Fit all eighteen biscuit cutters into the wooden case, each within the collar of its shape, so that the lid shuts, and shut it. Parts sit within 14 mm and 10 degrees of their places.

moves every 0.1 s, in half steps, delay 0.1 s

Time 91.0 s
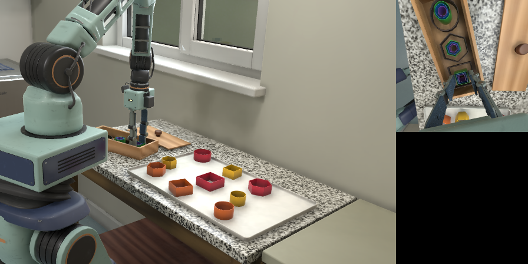C518 R457632613500600500552500586042e460494557

R500486500
R500462500
R508450491500508500500
R522452474500522500500
R538466461500534500513
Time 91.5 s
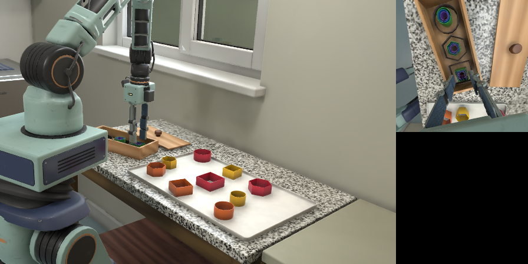C518 R459625611500600500556500583041e459487551

R547482453498536501500
R551494449498536501500
R552498446499536498500
R549500446499536498500
R549502449500536500500
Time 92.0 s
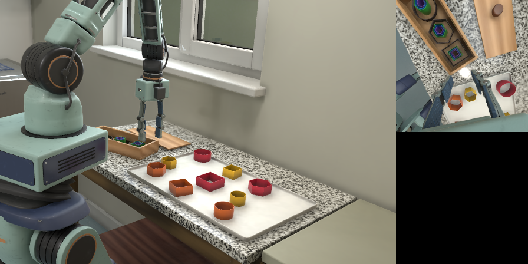C518 R470621599500600500578500562054e460483544

R550508448498536501500
R551512449500536500500
R544520456500532500500
R533526465499526498500
R522526476499516498500
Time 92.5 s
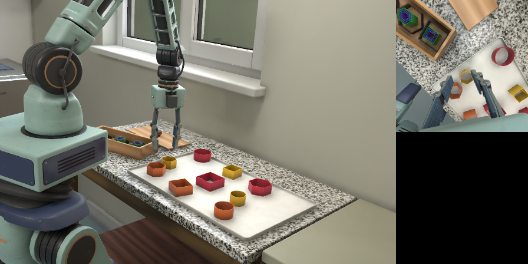C518 R483623585500600501594500533054e464482538

R509516492500506500500
R502506499
hold
hold
R500500500
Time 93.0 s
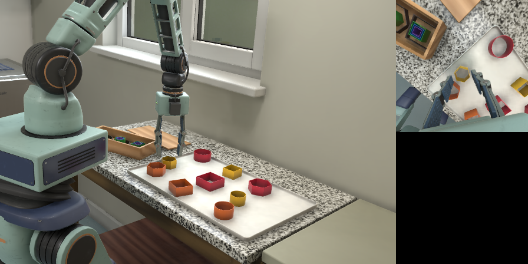C518 R486627583500600500597500526054e466483538

hold
R500506500
R498518501
R500524503500498500500
R500524503
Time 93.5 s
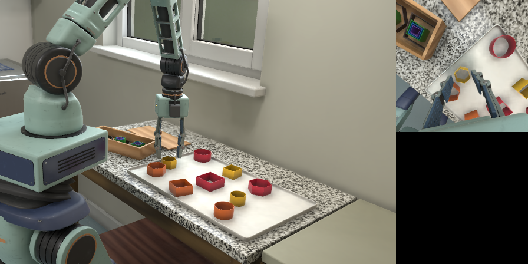C518 R486630583500600500596500526054e466484540

R500518500
hold
hold
hold
R500500500500500500486
hold
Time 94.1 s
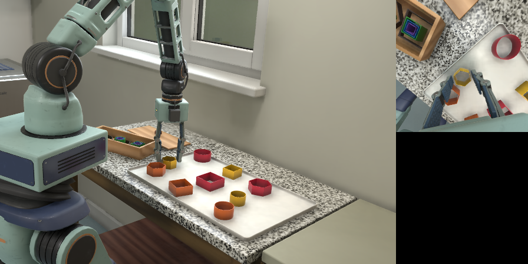C518 R486633583500600500596500527054e468487542

hold
hold
R500488500500500500495
R500464500
R494442505500504500500
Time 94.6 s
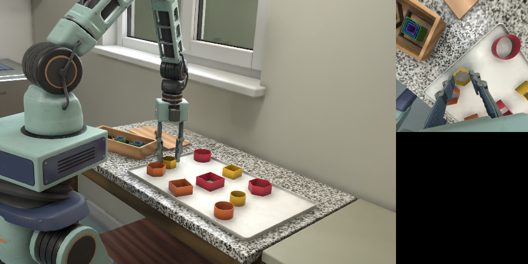C518 R486632583500600500596500527043e467486541

R480430514500510500500
R462440532498512501500
R439464551498512501500
R424484566498514501500
R420494567500514500500
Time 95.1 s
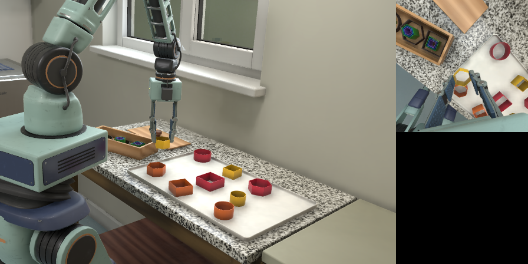C518 R478617590500600500598500519043e458478538

R419500568500514500500
R420502569500514500500
R420502567500514500500
R420500567501514502500
R423504564501512502500
